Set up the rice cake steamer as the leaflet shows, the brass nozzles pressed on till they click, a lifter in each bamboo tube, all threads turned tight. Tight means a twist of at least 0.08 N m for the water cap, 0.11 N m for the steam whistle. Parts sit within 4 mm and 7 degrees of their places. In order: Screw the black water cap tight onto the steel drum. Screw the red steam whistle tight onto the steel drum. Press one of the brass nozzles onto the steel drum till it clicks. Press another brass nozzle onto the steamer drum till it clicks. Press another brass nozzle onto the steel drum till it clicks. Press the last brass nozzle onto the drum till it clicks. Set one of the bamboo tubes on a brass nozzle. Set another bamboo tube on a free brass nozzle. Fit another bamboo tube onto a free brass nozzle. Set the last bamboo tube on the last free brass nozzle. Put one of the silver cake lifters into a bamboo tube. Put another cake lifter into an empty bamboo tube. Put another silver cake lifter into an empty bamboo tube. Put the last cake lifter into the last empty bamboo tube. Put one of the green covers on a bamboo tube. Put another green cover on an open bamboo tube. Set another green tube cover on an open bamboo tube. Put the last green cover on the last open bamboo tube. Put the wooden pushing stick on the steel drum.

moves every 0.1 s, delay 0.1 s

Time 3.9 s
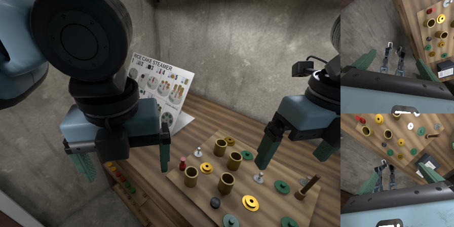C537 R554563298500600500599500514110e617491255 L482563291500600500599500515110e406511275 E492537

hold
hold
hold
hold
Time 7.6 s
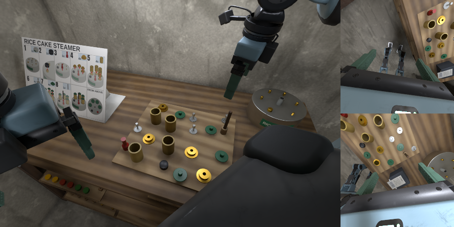C544 R547567345496600507552496585110e617509304 L454560277500600500581500559110e394508228 E464545

R526525513499483498500
R522526510498483498500e511526501
R518525508498483497500e508527504
R513523506498484498500e506525504
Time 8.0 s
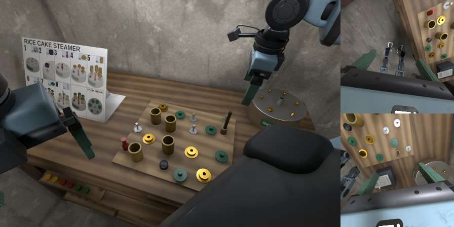C544 R558578351497600503528498596110e622521304 L454560277500600500581500559110e394508228 E464545

R509520505498487498500e503518504
R507517503499489498500e502515503
R504512501499492499500e502512502
R502507501499495499500
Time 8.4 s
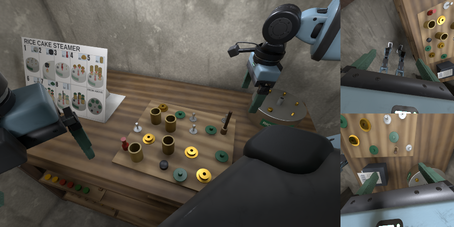C544 R561586352499600500511500599110e623526305 L454560277500600500581500559110e394508228 E464545

R501503501
R501502500
hold
hold
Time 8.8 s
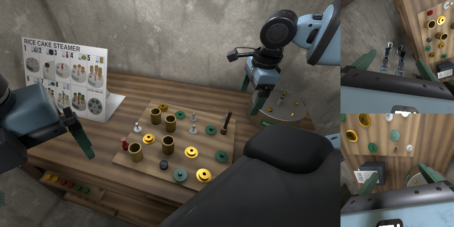C544 R562588353500600499507501600110e623528306 L454560277500600500581500559110e394508228 E464545

R499498500500499500460 L499500499
R498493499501498500460 L494501496500498500500
R495488497501497501460 L486502492500496500500
R487486493500496501460 L477503486500494500500
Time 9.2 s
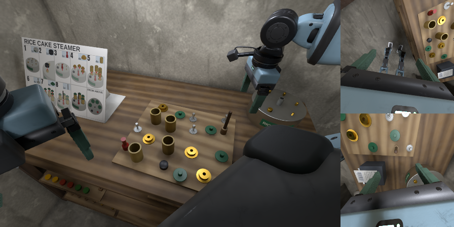C544 R562587352500600500505500600089e623528306 L453560277500600500580500560110e393508227 E464545

R478488489500495500472 L470504482500492500500
R475494488500495499500 L465505480500490500500
R476499489500496500500 L464505479500489500500
R475502488500496500500 L466505479500490500500e483506463
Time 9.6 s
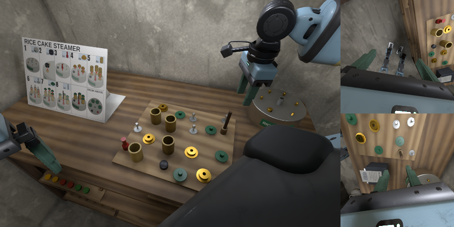C544 R554582348500600500498500600046e621537311 L441562270500600500573500569110e385511216 E464545

R473502486500496500500e474546523 L469504481500491500500
R468504484500496500500e471530522 L477503486499493500500
R464505482500495500500e471519521 L485502491499496500500
R460509480500494500500e467514522 L493501496
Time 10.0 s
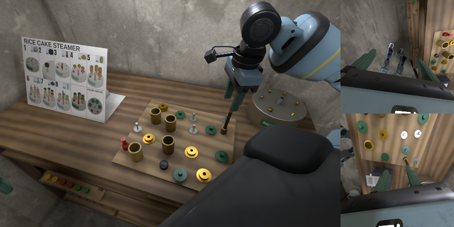C544 R542583342499600500492500600046e611556320 L428563262500600500563500578110e379514202 E464545

R457513478500494500500e465510522
R456516478500494500500e465506520
R456518478499494501500e465502518 L500499500
R457522479499494501500e466500516
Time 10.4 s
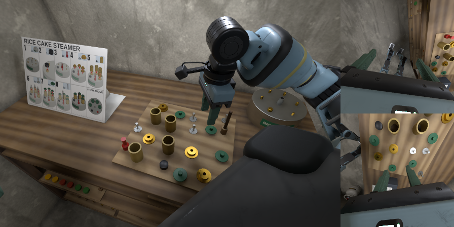C544 R523588333500600501483499599046e596561330 L427564261500600500562500579110e379515200 E464545

R459526480500494500500e465502514
R462529481500493500500e465509510
R465534482499493501500e468516506
R469539485500494501500
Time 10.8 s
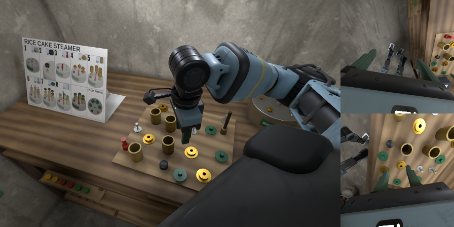C544 R504601323500600500473500596046e576565336 L426564261500600500562500579110e379515200 E464545

R474540488500494501500
R482539491500494500500
R489535494500494500500
R495526497500495501500
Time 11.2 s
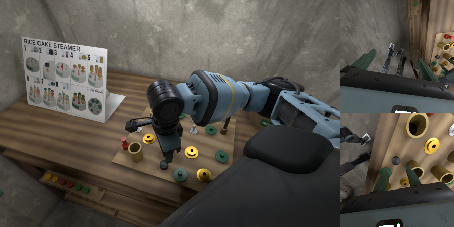C544 R495616319500600500465500594046e569572335 L427564260500600500562500579110e379515200 E464545

R498517499500496501500
R500508500
R500502500
hold
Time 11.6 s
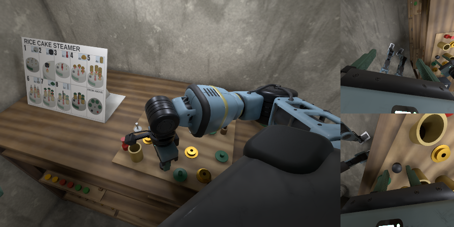C544 R493624318499600500460500592046e569575334 L427564260500600500562500579110e379515200 E464545

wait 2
R501504500500500499500
R501509500
R501512499
R501512500
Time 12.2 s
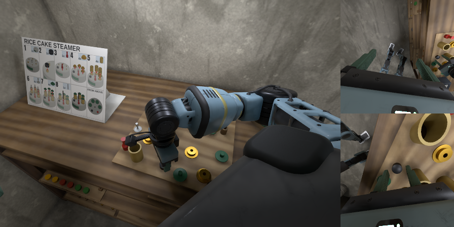C544 R493626318500600500460500592046e569576334 L427564260500600500562500579110e379515200 E464545

R500510500
R500507500
hold
R500501500
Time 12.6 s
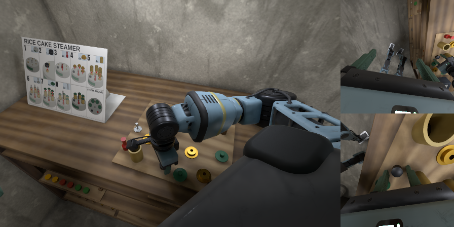C544 R493630318500600500460500592046e569578333 L427564260500600500562500579110e379515200 E464545

R500500500500500500475
hold
hold
hold
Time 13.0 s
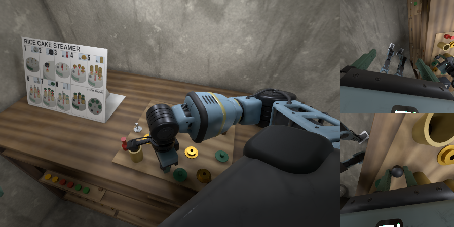C544 R494630318500600500460500592029e569578333 L427564260500600500562500579110e379515200 E464545

R500499500
R500492500500497500500
R501483500500494500490
R503472502500490500500
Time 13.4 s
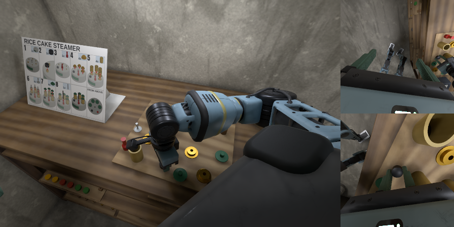C544 R494628318500600500457500590029e569577333 L427564260500600500562500579110e379515200 E464545

R507465503500487500500
R518462508500486499500
R529463513500486499500
R537467517499486500500 L500500500
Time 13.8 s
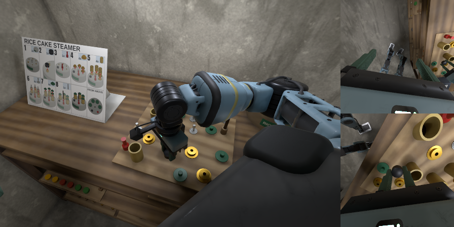C544 R499613320500600500441500581029e572570335 L427564261500600500562500579110e379515200 E464545

R542472520499486500500
R546478522500486500500
R547482522500486499500
R548486522500485499500
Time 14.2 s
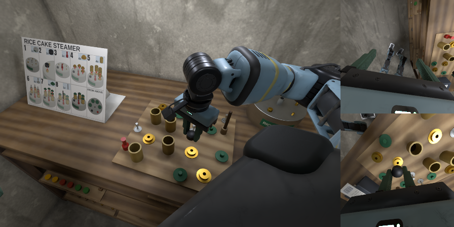C544 R520601330500600499424501564029e596557330 L426564260500600500562500579110e379515200 E464545

R549489523500485500500
R550492523500486500500
R549493523501486500500
R549496524501486499500
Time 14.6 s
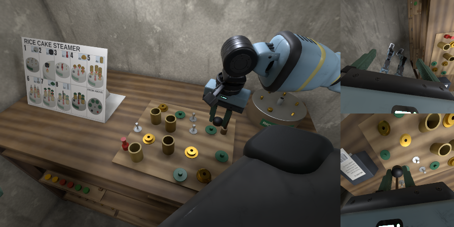C544 R539597339500600499413500549029e611549321 L426564260500600500562500579110e378515200 E464545

R549498524500485499500
R550501524500485500500
R550503524500486500500e519484474
R550505524500486499500e514490479
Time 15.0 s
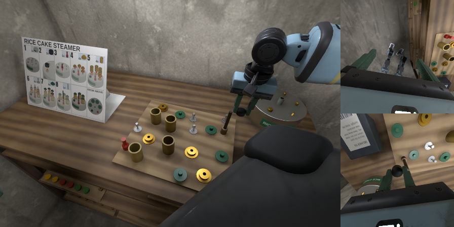C544 R561597350500600499404500529029e623540308 L426564260500600500562500579110e379515200 E464545

R549507524500485500500
R549511523500485500500
R547513522501485500500
R542514520501486500500
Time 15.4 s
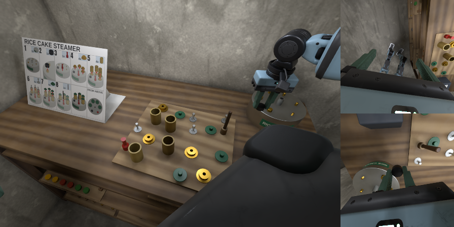C544 R584601361500600499400500506029e629535299 L426564261500600500562500579110e378515200 E464545

R535514517501486499500
R525511513500488499500
R515507508500492500500
R507504503500496500500
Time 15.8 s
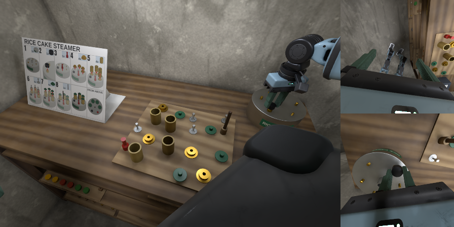C544 R595606366500600499401500490028e629535299 L426564261500600500562500579110e378515200 E464545

hold
hold
hold
R499502500
R499504500
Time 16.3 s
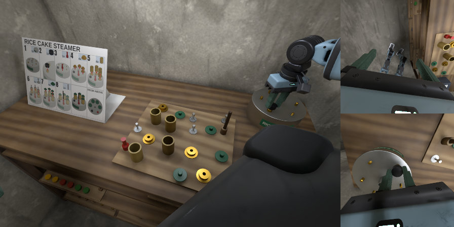C544 R596607367500600500401500488028e629535299 L426564261500600500562500579110e378515200 E464545

R499505500
R499506500
R500505500
R500504501500503500500
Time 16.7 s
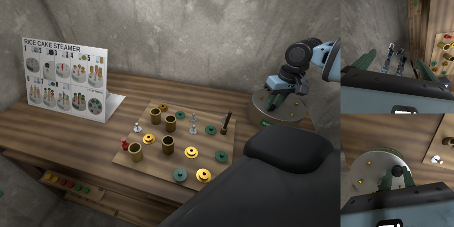C544 R596609367500600499401500488028e629535299 L426564261500600500562500579110e378515200 E464545

R500502500500523500500
R500501501500545500500
R500501501500555500500e500501500
R500501501501557500500
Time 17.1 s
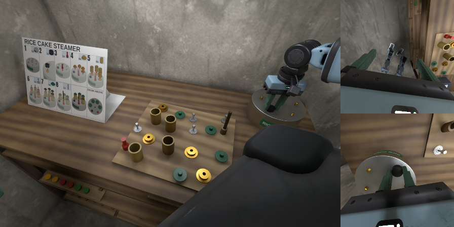C544 R596610367500600499405501531028e628535300 L426564261500600500562500579110e378515200 E464545

R500501501500557500500
R500501501500557500500
R500501501500558500500e500501500
R500501501500558500500
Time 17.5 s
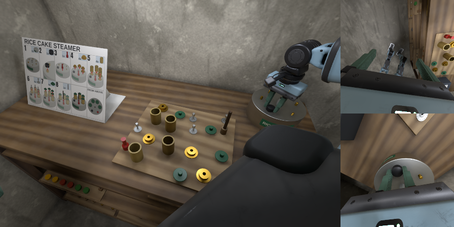C544 R596610367500600499451501587028e628535300 L426564261500600500562500579110e379515200 E464545

R500501501500557500500
R500501501500557500500
R500501501500558500500e501502499
R500501501500558500500
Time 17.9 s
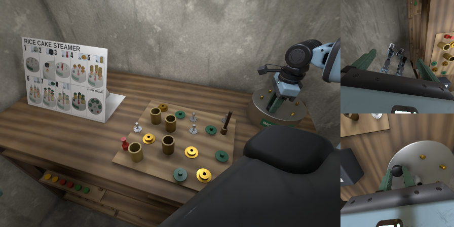C544 R596609367500600500544500590028e629534299 L427563260500600500562500579110e379515200 E464545

R500501501500557500500
R500501501500557500500
R500501501500557500500
R500501501500557500500
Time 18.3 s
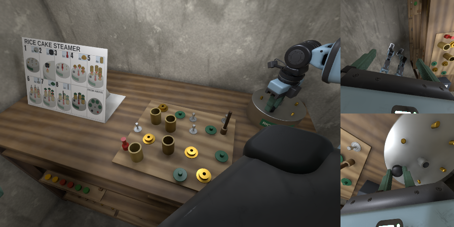C544 R596610367500600500593500536028e629534300 L426564261500600500562500579110e379515200 E464545

R500501501500558500500
R500501501500558500500e500501500
R500501500500557500500
R500501500500557500500
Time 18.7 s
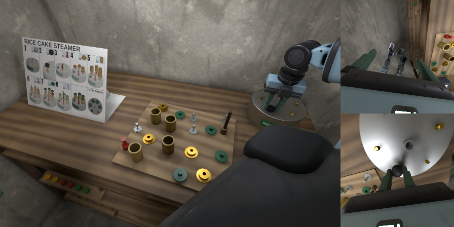C544 R596610367501600500588499453028e628534300 L426564261500600500562500579110e379515200 E464545

R500501500500558501500
R500501500500558501500e500503501
R500501500500557500500
R500501501500557500500
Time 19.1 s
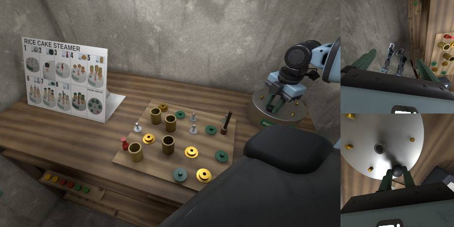C544 R596610367500600499523499403028e628534300 L426564261500600500562500579110e379515200 E464545

R500501500500557500500
R500501500500553500500
R500501500500534500500
R500501500500513500500
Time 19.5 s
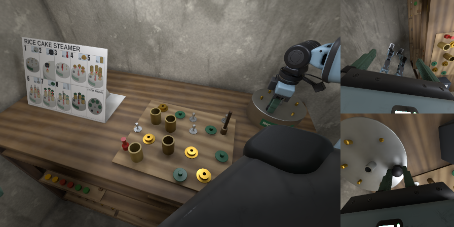C544 R596610367500600499444500417028e628534300 L426564261500600500562500579110e379515200 E464545

hold
hold
R500500500500499500512
hold
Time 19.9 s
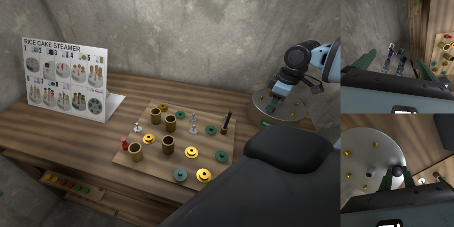C544 R596610367500600500435500424028e628533300 L426564261500600500562500579110e379515200 E464545

hold
hold
R500500500500496500500
R500500500500476500500
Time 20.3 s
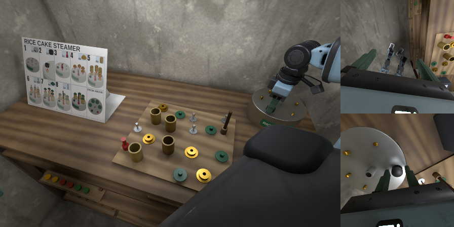C544 R596610367500600499436500423040e628533300 L426564261500600500562500579110e379515200 E464545

R500500501500455500500
R500500501500445500500e501503499
R500500500500443500500
R500500500500442500500
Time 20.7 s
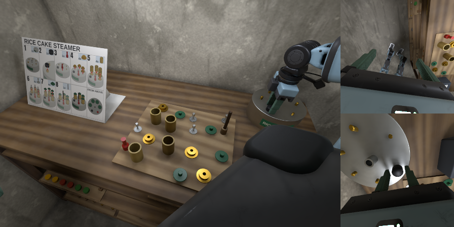C544 R596610367500600500485500401040e628534300 L426564261500600500562500579110e379515200 E464545

R500500500500442500500
R500500500500442500500
R500500500500442500500
R500500500500442500500e501503499
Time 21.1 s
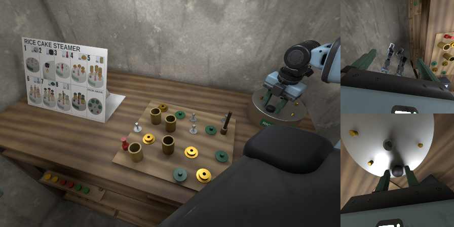C544 R596610367500600500565500424040e628534300 L426564261500600500562500579110e379515200 E464545

R500500500500442500500
R500500500500442500500
R500501500500442500500
R500500500500442500500
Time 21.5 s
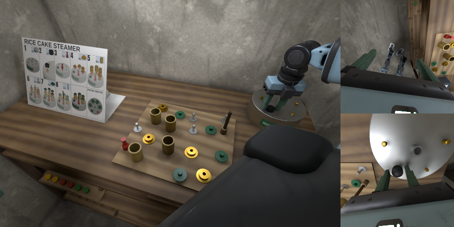C544 R596610367500600500600500500040e628535300 L426564261500600500562500579110e378515200 E464545

R500500500500442500500
R500500500500442500500e500504501
R500500500500442500500
R500500500500442500500
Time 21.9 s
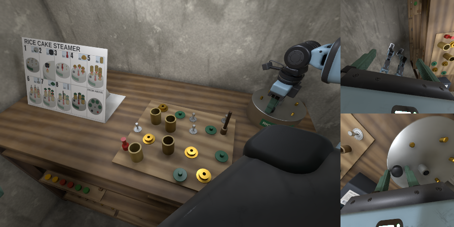C544 R596610367500600499565500576040e628535300 L426564261500600500562500579110e379515200 E464545

R500500499500447499481
R500500500500467500500
R500500500500487500500
hold
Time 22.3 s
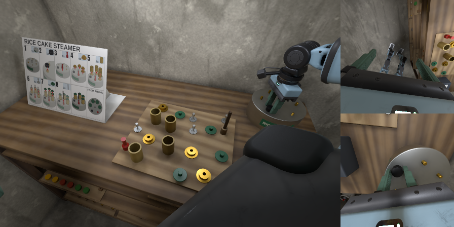C544 R596610367500600499499501600029e628535300 L426564261500600500562500579110e379515200 E464545

R500500501500504500500
R500500501500525500500
R500500501500546500490
R500500500500556500500
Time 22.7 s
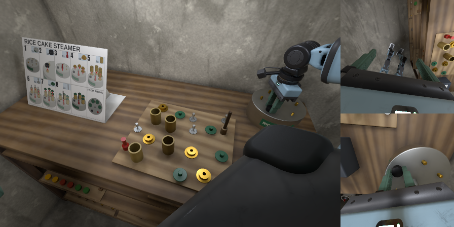C544 R596610367500600499521501598028e628535300 L426564261500600500562500579110e378515200 E464545

R500500500500558500500e501502499
R500500500500558500500
R500500500500558500500
R500500500500558500500
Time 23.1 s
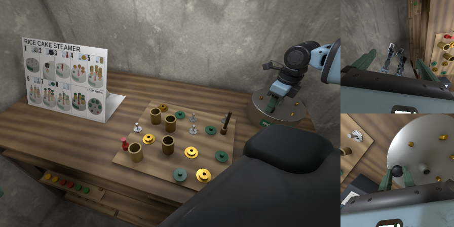C544 R596610367500600499582500557028e628535300 L426564261500600500562500579110e378515200 E464545

R500500500500558500500
R500500500500558500500
R500500500500558500500e500502500
R500500500500558500500
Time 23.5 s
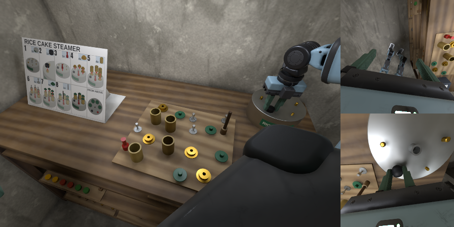C544 R596611367500600500594500465028e628534300 L426564261500600500562500579110e378515200 E464545

R500500500500557500500
R500500500500558500500
R499500500500558500500
R499500500500558500500
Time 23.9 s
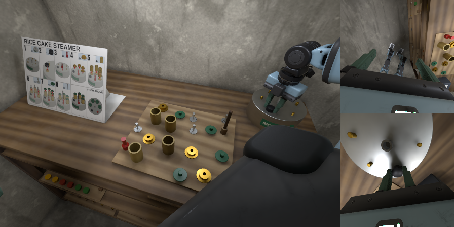C544 R596610367500600500534500406028e628533300 L426563260500600500562500579110e379515200 E464545

R499500500500558500500e500503501
R499500500500558500500
R499500501500554500500
R499500501500534500500
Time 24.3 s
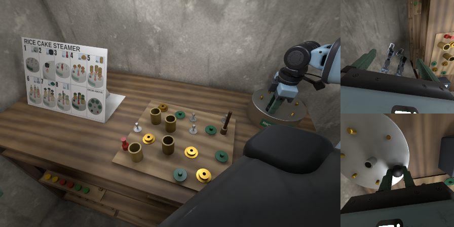C544 R596611367501600500461500408028e628534300 L426564261500600500562500579110e378515200 E464545

hold
hold
hold
R499500501500500500512
